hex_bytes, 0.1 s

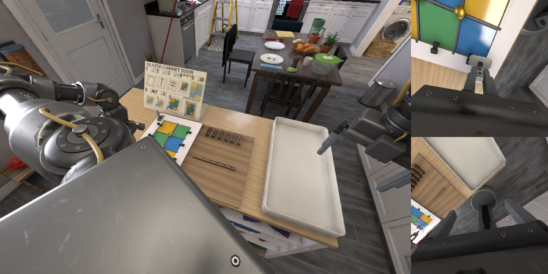R 319 308 176, 0 100 0, 67 0 -74, 110. L -358 629 476, 0 100 0, -24 0 -97, 15. Base. Head 48 50. Camera 1612, 0 77 64, 100 0 0

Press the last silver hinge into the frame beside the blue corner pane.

80080080080080080000078083D81E7FB7F584BFEE800800800800800
